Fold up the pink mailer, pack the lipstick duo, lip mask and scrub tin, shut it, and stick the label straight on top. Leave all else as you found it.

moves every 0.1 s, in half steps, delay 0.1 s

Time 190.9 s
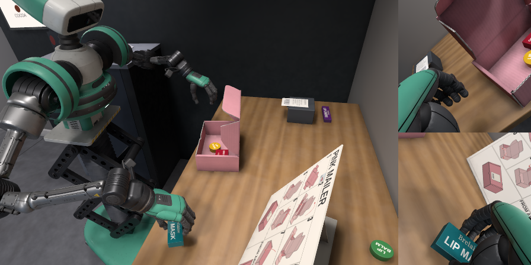C535 R472643353500600500598500520035t516520624i521570625m504569625r487568622l473567610e365603349 L495628498513599494409514540059t515490624i521416626m504416625r488416622l472413609e421602581

Rt498517497
L500500500
hold
hold
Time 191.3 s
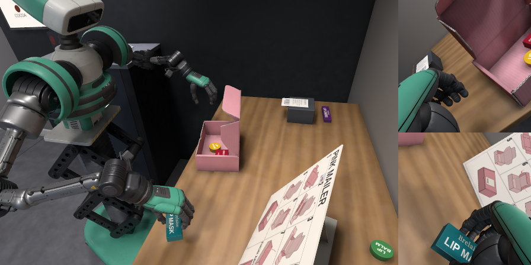C535 R472638353500600500598500521035t515520624i521570625m504569625r487568622l473567610e366602348 L495628498513599494409514540059t515490624i521416626m504416625r488416622l472413609e421602581

hold
R510494549 L500456500
R520488598500498500500 L502412500
R525482624500496500500 L502388500
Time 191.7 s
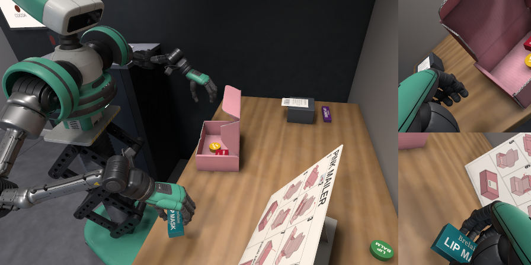C535 R472638356500600500598500520035t515520624i521570625m504569625r487568622l473567610e366601347 L495626498512599494409514540059t515490624i521416626m504416625r488416622l472413609e422602580

R525484624500496500500 L502398500
R525484624500496498500 L500432500
R525486624
R525484624500496498500
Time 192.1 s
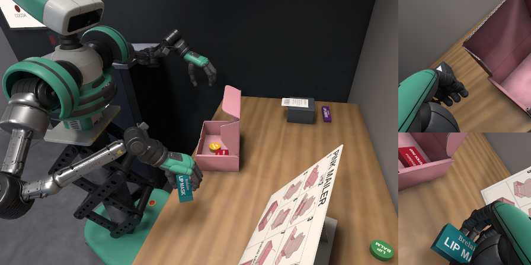C535 R478635381499600500597501523035t515520624i521570625m504569625r487568622l473567610e376603347 L495606498513599494409514540059t515490624i521416626m504416625r488416622l472413609e429599578

R525484624
R525484624500496500500
R525484624502496500500
R525484622
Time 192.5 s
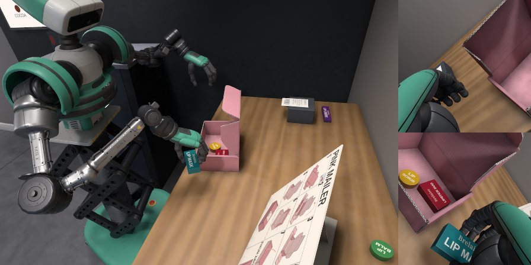C535 R484632410499600499597501526035t515520624i521570625m504569625r487568622l473567610e393613356 L495606498513599495409514540059t515490624i521416626m504416625r488416622l472413609e430599578

R525486622500496498500
R528488620500496498500
R535492618500496500500
R551502609500496500500
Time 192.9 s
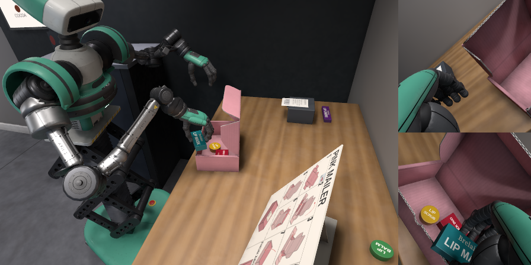C535 R489629435500600500596500528035t515520624i521570625m504569625r487568622l473567610e411618370 L495606498513599495409514540059t515490624i521416626m504416625r488416622l472413609e430599578

R567514600500496498500
R576522594500496498500
R576524585t500518496i500492498r501496499
R550516555
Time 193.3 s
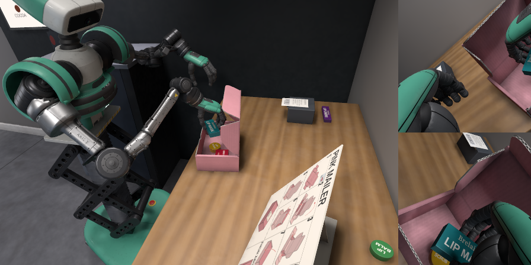C535 R501632453499600499595501531035t515520624i521570625m504569625r487568622l473567610e426618388 L495606498513599495409514540059t515490624i521416626m504416625r488416622l472413609e430599578

hold
hold
R499498494502500498500
hold
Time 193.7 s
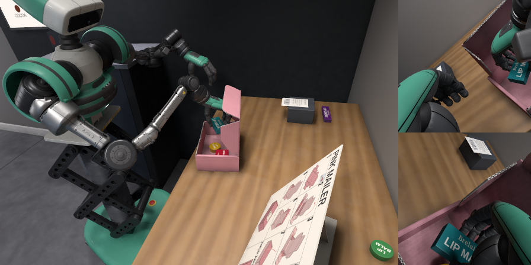C535 R507634460500600500595500531035t515520624i521570625m504569625r488568622l473567610e430616395 L495606498513599494409514540059t515490624i521416626m504416625r488416622l472413609e430599578

R500500500
hold
hold
R512526502
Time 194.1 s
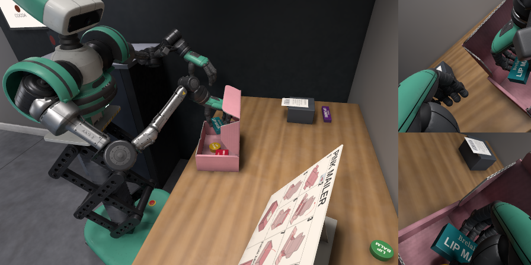C535 R507634460500600500595500531035t515520624i521570625m504569625r488568622l473567610e430616394 L495606498512599494409514540059t515490624i521416626m504416625r488416622l472413609e430599578

R525552507
R529568508
R525566509
R515564505
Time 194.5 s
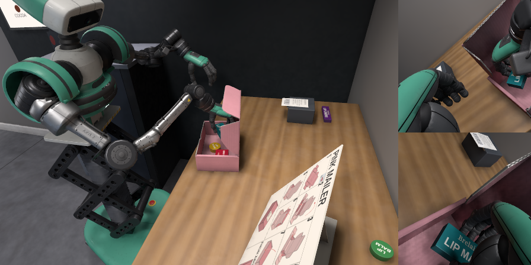C535 R512644461499600500595501531035t515520624i521570625m504569625r488568622l473567610e429617397 L495606498513599494409514540059t515490624i521416626m504416625r488416622l472413609e430599578

R508558502
R502546498
R500536498
R500518500
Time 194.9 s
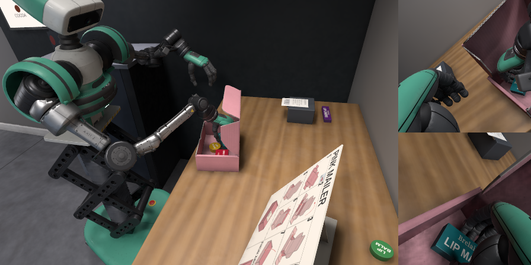C535 R514655462500600500595500531035t515520624i521570625m504569625r488568622l473567610e427620398 L495606498513599494409514540059t515490624i521416626m504416625r488416622l472413609e430599578

Rt501518496m500496499
hold
R500502500
Rt501514498i500494499m500497499r500497499 L504504499t500503500i500497500m500497501r500497499l500497500
Rt500505500i500498500m500499500r500499500 L529530498491506502500t500509500i500491500m500491501r500491499l500493498
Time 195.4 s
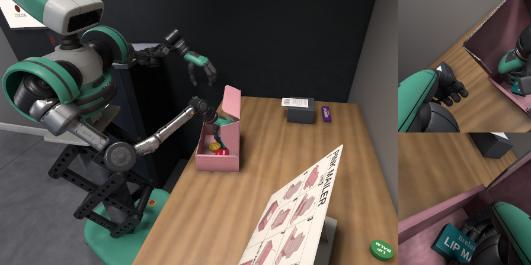C535 R514657462500600500595500531035t515520624i521570625m504569625r488568622l473567610e427621399 L495606498513599494409514540059t515490624i521416626m504416625r488416622l472413609e430599578

Rt500499500i500501500m500501500r500501500l500501500 L558560498483512505500t500512500i500489500m500489500r500489500l500491497
Rt500499500i500501500m500501500r500501500l500502500 L572578497478516506500
R500498500t500498500i500502500m500502500r500502500l500503500 L574580497479516504500
R496474499t500498500i500502500m500503500r500503500l500503500 L575580495479516504500t500501500
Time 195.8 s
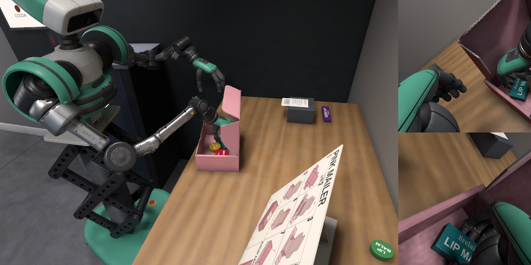C535 R514657462500600500595500531038t515518625i522571625m504570625r488569622l473567610e427621399 L503614498510599487411515544079t515500625i521406626m504406626r488406622l472405607e428603577

R490444500t500495500i500505500m500507500r500507500l500507500 L575580495477514503500
R474418499i500507500m500508500r500511499l500512500 L575580495477514503500
R455404499l500511500 L574580497479516504500
R440398512t500499500m500503500e509486488 L576580498479516504500
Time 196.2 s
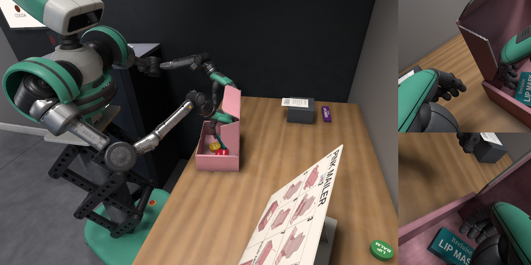C535 R511647462500600500595500531049t515513625i522577625m504577625r488577622l473576610e428619397 L519632496502595469417519552083t515502624i521405626m504405625r488404622l472403606e430610569

R437400530500504502500r500501500e524472495 L570576496479514504500
R438404550500508502500t500501500i499501500e542456505 L546550497
R444408564500512502500e557434510 L518520500496502499500
R460406565500512502500e566412516
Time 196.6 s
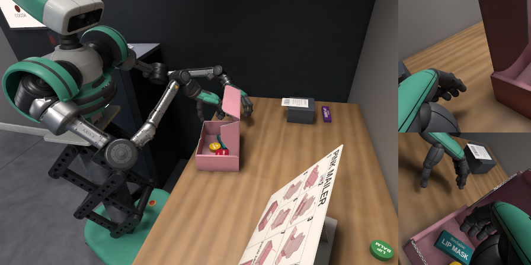C535 R501629465500600500596499529052t515512625i522579625m504580625r488581621l473582610e432614395 L532645494495590457422523558083t515502624i521405626m504405625r488404622l472403606e438615557

R485400554500510500500e567392520 L498496500
R521396537500508502500e561374519
R548390526500508502500e551364519
R561386519500508500500e536380532
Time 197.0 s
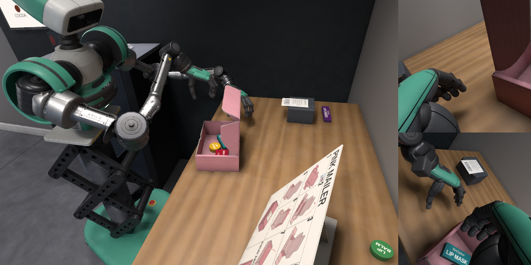C535 R496607478500600500598500521052t515513625i521580625m504580625r488581621l473582610e445594399 L532646494496590457422524558083t515502624i521405626m504405625r488404622l472403606e438615557

R562388517500508500500e521408545
R561402511502508500500e512428548
R566426498500508498500e505434534
R577472465500508498500e501456504 L500500500
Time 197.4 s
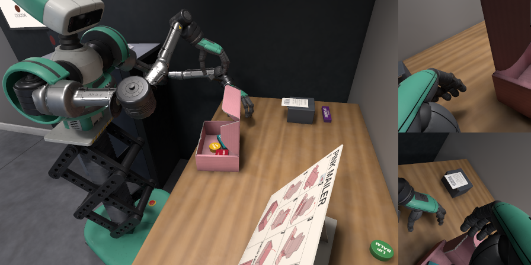C535 R507588481499600500599501516052t515513625i521580625m504580625r488581621l473582610e450572407 L533646494496590457422524558083t515502624i521405626m504405625r488404622l472403606e438615557

R585514436500510498500e498484481
R591542419500512498500e499510477
R586544422500510498500e499512484
R555530450500506498500
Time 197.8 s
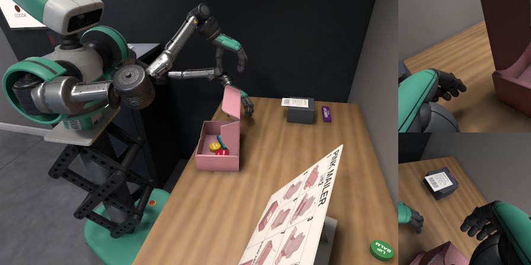C535 R522584473499600500599501510052t515513625i521580625m504580625r488581621l473582610e450567407 L533646494496590457422524558083t515502624i521405626m504405625r488404622l472403606e438615557

R521512480
hold
hold
R500502498
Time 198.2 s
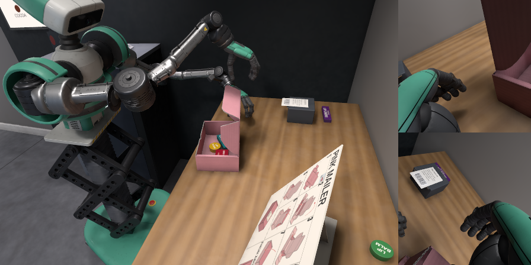C535 R532588465500600500600500506052t515513625i521580625m504580625r488581621l473582610e450568406 L533646494496590457422524558083t515502624i521405626m504405625r488404622l472403606e438615557

hold
hold
L500500500
L500500500
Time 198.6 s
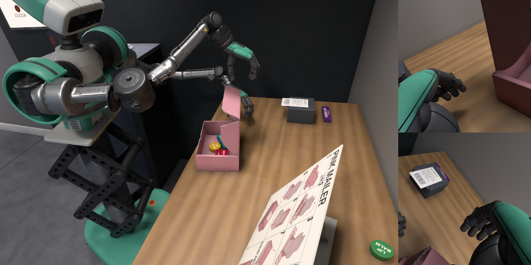C535 R532589465500600500600500506052t515513625i521580625m504580625r488581621l473582610e450568406 L533646494496590457422524558083t515502624i521405626m504405625r488404622l472403606e438615557

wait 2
R498524502t500497500i500503500m500503500r500502500l500503500 L496506472
R493544503 L491512447
R481550502r500502500 L488514432
R467538503 L487512436
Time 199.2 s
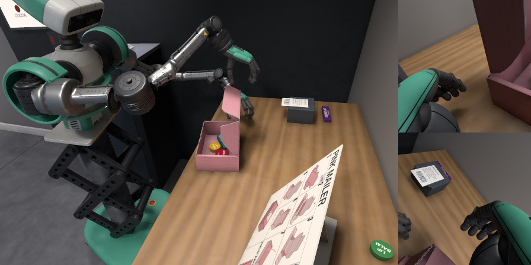C535 R532592465500600500600500506055t515512625i521582625m504582625r488582621l473585610e450571405 L532647491495590457422524558083t515502624i521405626m504405625r488404622l472403606e438616555

R454530507 L483510445
R447526509 L479508463
R445528509 L475504482
R447532507 L474500497
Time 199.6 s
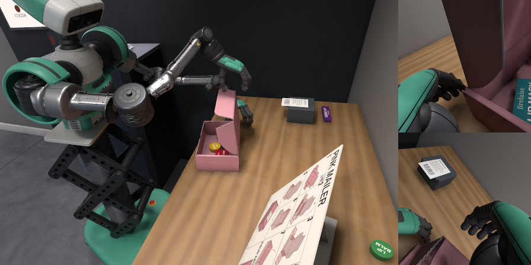C535 R523600466501600500600499506057t515511625i521583625m504583625r487583621l473586610e449577399 L529650478495590457422524558083t515502624i521405626m504405625r488404622l472403606e438619552

R449536508t500500499 L481500502
R451536508e492520480
R456540507
R458544505500500500500t500499500
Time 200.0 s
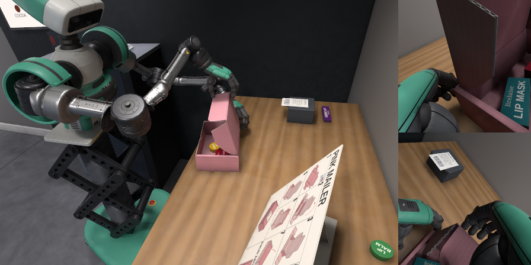C535 R513607468501600500600499506057t515511624i521584625m504583625r487583621l473586610e447583394 L525650478496590457422524558083t515502624i521405626m504405625r488404622l472403606e436620554

R460548506i501498500
R464550505501500496500i501497500
R466550505500500490500
R471546502499500484500t501502501i500497500
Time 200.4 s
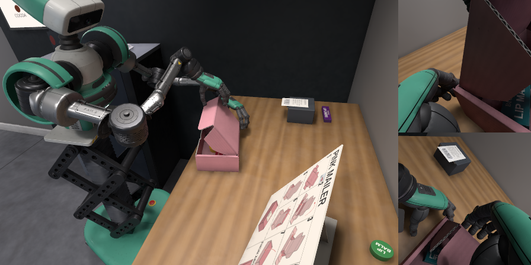C535 R505615469501600500600498506060t515509624i521585625m504583625r487583621l473586610e445588391 L525650478496590457422524558083t515502624i521405626m504405625r488404622l472403606e436620554

R479540502500500480500
R490536500501500476500
R504534499502498482500t500502500r500499500
R517534497500498490500t500508499i500496500m500498499r500494500l500494500e491510492
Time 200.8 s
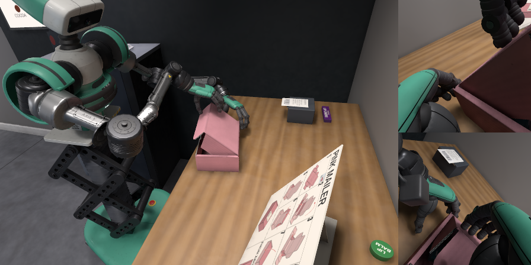C535 R500624470517599501598483506060t515508625i521583625m504583625r487583621l473585610e441594387 L525650478496590457422524558083t515502624i521405626m504405625r488404622l472403606e436620554

R521534496501500496500t500509499e496506499
R519532496501502496500m500498500
R513524497
hold
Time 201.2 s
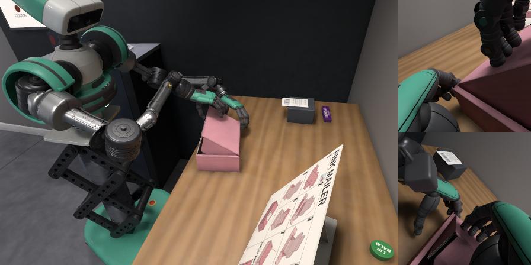C535 R503630469522598502597478506057t515510624i521582625m504581625r488578621l473580610e440596386 L525650478496590457422524558083t515502624i521404625m504405625r488404622l472403606e436620554

Li501501500
Rt500505500i500499500
R502508498498500500500t500503500m500501500
R498516498498500489500t500502500i500500501
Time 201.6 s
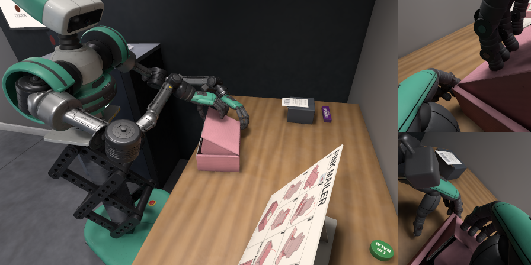C535 R504631469523597502597477506057t515510624i521581625m504581625r488577621l473579610e440597386 L525650478496590457422524558083t515502624i521404625m504405625r488404622l472403606e436620554

R493524496500498480500t500502500i500501500
R486526497501498474500t500502500
R482524498501500478500t499502500
R477512501500500490500
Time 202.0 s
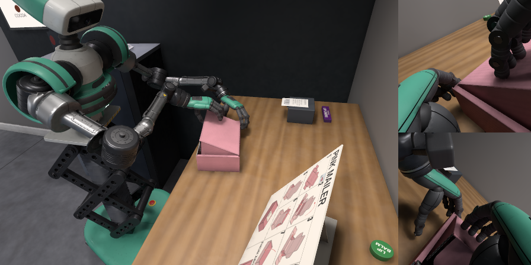C535 R502635469537593503593463506060t516509624i521583625m504583625r488577621l473579610e437600384 L525650478496590457422524558083t515502624i521404625m504405625r488404622l472403606e436620554

R473504502499500504500
R477504503499500512500t499504500i500496500m500497500 Li500501500
R483512505499500516500t500505500i500495500e505496505
R493522503499500516500i500496500e505496507
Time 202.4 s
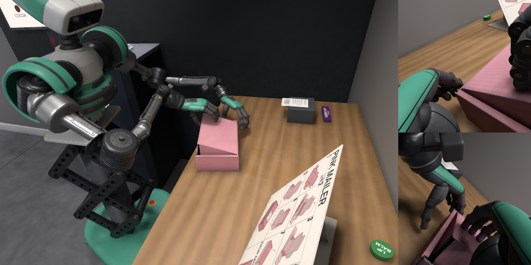C535 R497636470535594503594465506058t515510624i521583625m504583625r487577621l473579610e436602383 L525650478496590457422524558083t515502624i521405625m504405625r488404622l472403606e436620554

R500528502499500516500t500502500i500498500m500498500 Li500499500
R502530500499500516500t500502500i500498500m500497500r500499500l500499500
R502534500499500514500r500497500l500497500 L500500500
R502528498498500510500
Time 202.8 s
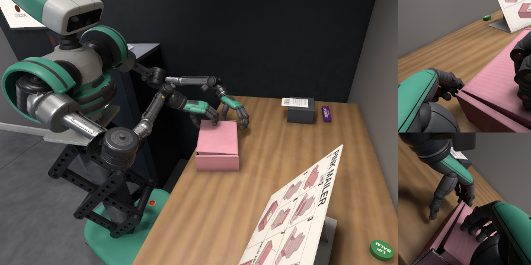C535 R495641470524597502597476506055t515512624i521580625m504583625r488577621l473579610e436601384 L525650478496590457422524558083t515502624i521404625m504405625r488404622l472403606e436619554

Rt500502500
Rt500502500
hold
R502506498
L502498500
R502504498e507508497 Le505508507
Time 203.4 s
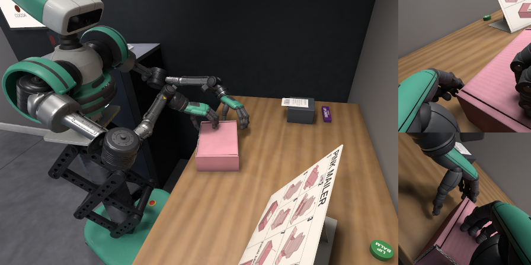C535 R496642470522598501597478507055t515511624i521579625m504582625r488575621l473577610e436602385 L525650478496590457422524558083t515502624i521404625m504405625r488404622l472403606e436619554

Re511518496 Le508516512
Re513526497 L500500500e508526512
Re515530497 Le510528512
Re519532498 Le512534513
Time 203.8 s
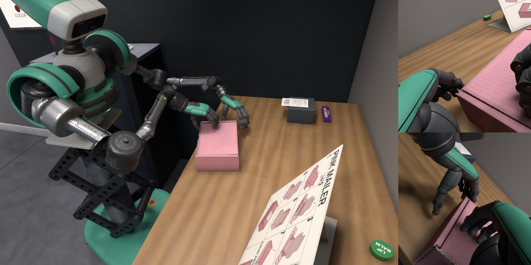C535 R496642470522598501597478507055t515511624i521579625m504582625r488575621l473577610e438605385 L525650478496590457422524558083t515502624i521404625m504405625r488404622l472403606e437622555

Re521536498 Le514536513
Re520536500 L502498498498502500500e514536511
Re520534500 Le514534509
Re518532502 L502500500e512532509
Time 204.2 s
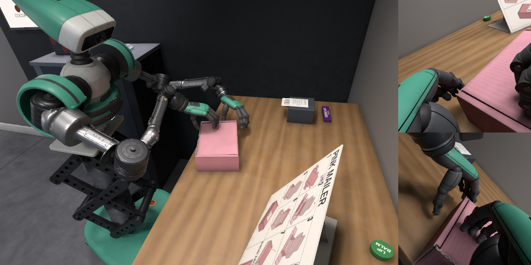C535 R496642470522597502597478507055t515511624i521579625m504582625r488575621l473577610e442612384 L525650478496590457422524558083t515502624i521404625m504405625r488404622l472403606e439629558

R502506498e516528501 Le513526507
Re512520501 L500502500e509520504
R502508498 Le506512501
hold
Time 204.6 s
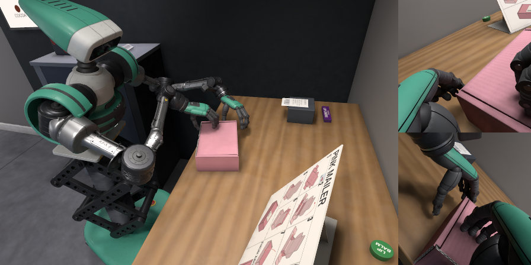C535 R496642470522597502597478507055t515511624i521579625m504581625r488575621l473577610e445618384 L525650478496590457422524558083t515502624i521404625m504405625r488404622l472403606e442635559

R502506498
hold
hold
hold
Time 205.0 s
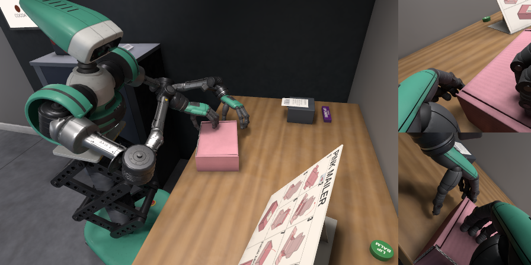C535 R496642470522598501597478507055t515511624i521579625m504581625r488575621l473577610e446618385 L525650478496590456422525558083t515502624i521404625m504405625r488404622l472403606e442636559

Re495514503
R502506500e483542513
Re472568525
Re462580533
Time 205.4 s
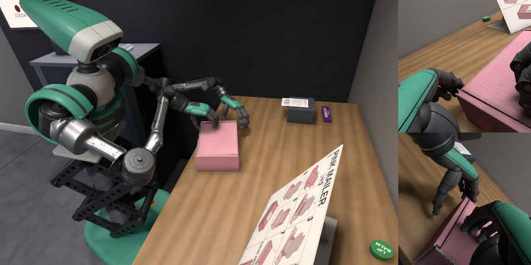C535 R496642470522598501597478507055t515511624i521579625m504581625r488575621l473577610e445621386 L525650478496590456422524558083t515502624i521404625m504405625r488404622l472403606e442636559

Re459580538
Re456576546
Re452572551
R500506500e447566556
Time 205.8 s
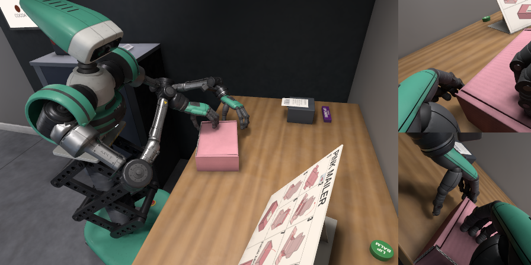C535 R496642470522598502597478506055t515511624i521579625m503581625r488575621l473577610e437636393 L525650478496590456422524558083t515502624i521404625m504405625r488404622l472403606e442636559

Re445558560 L502500500
Re444552564
Re454538552
hold
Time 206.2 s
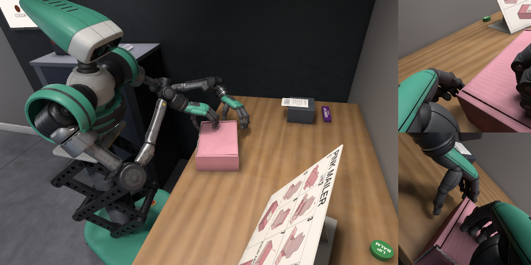C535 R496642470522598502597478506055t515511624i521579625m503582625r488575621l473577610e427648405 L525650478496590456422524558083t515502624i521404625m504405625r488404622l472403606e442636559

hold
hold
R498476500 L517488518500498500500t500496500i500505500m500505500r500504500l500513503
R495448495 L530476533500496500500t500490500i500510500m500510500r500509500l500514503
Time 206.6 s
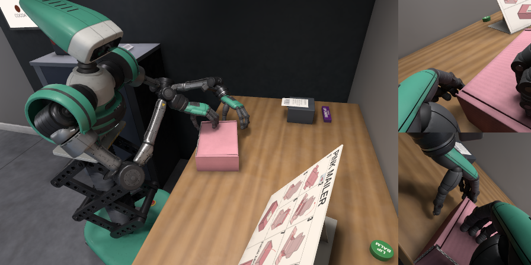C535 R496642470522598501597478506055t515511624i521579625m503582625r488575621l473577610e424650409 L525650478496590456422524558083t515502624i521404625m504405625r488404622l472403606e442636559

R496440471502498502500t500499500i500504500m500502500r500509500l500507500e532476482 L529468537502492492500t500489500i500512500m500512500r500511500l500511502
R496456440502494502500e530472435 L517472526502486482500t500489500i500512500m500512500r500511500l500507500
R500474424500494502500l500507499e520474412 L504478511503482478500t500490500i500510500m500506500r500511500
R500488451e508484444 L498488502501488486500t500492500i500505500m500505500r500505500
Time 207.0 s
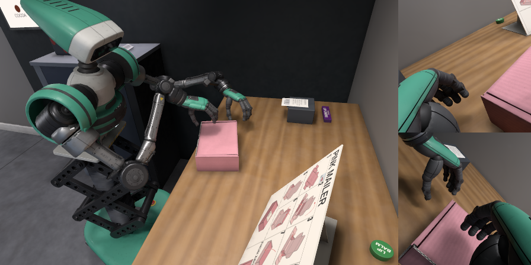C535 R495633465521598502597479508055t515511624i521582625m504582625r487581622l473582610e429646405 L531645484503590457421529554058t515491625i521417625m504418625r488416622l472419609e442634562

Lt500497500i500503500m500504500r500504500
Lt500501500i500501500m500501500
R500500500 L500500502t500501500m500501500r500501500
R499496473500498500500e499492467 L498496500499494494500t500497500i500502500m500501500
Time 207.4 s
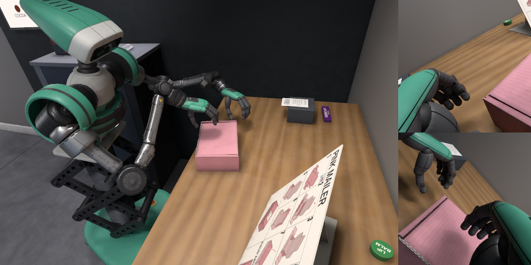C535 R495632459520598502597480510057t515511624i521583625m504582625r487583621l473585609e430644397 L531644485511590458420533549047t515485625i521423625m504423625r488423622l472421609e440634563

R499494438500494500500e490486430 L494490501501488484500t500490498i500505499m500503499
R498492414500492500500e476488419 L492486500503484478500t500499500i499500500m500501500
R499490408500492502500 L492486500501484476500t500501500i500498500
R499490406500492502500 L492488500501482476500
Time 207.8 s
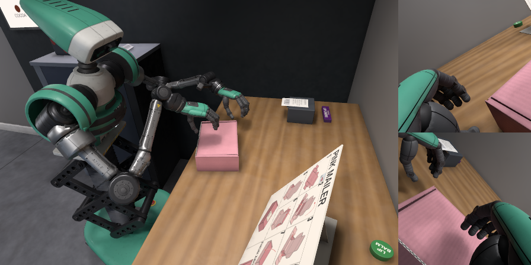C535 R495630446520598503597480514057t515511624i521583625m504582625r488583621l473586609e428642387 L530641485525588460420542543040t515480624i521425625m504424625r488423622l472421609e436635565

R500492404500492502500 L492488500501482474500t500501500
R496492401500492502500 L490486498502478470500
R491492398500492502500 L488482498502474464500
R478490401500490502500 L488480498502470460500
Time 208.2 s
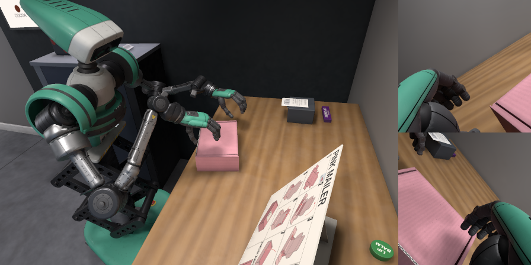C535 R494629426519598504596481519057t515511624i521583625m504582625r488583621l473586609e419642374 L530639486547581466424557532043t515482624i521424625m504424625r488423622l472421609e429641563

R465490405500490502500 L490480498503468458500
R451488412500492502500 L492486498502476470500
R439486420500492502500 L496496499501488486500
R450490447
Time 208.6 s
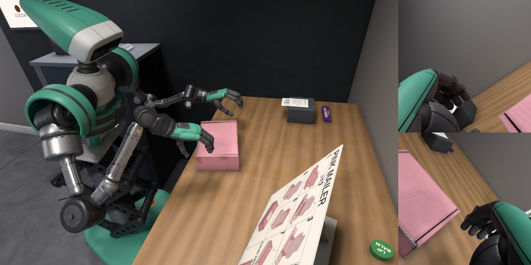C535 R486626407518598505595481526057t515511624i521583625m504582625r488583621l473586609e405640362 L529635486571567478436574519043t515482624i521424625m504424625r488423622l472421609e417654550

R476496477
hold
R502500500500500502500
hold
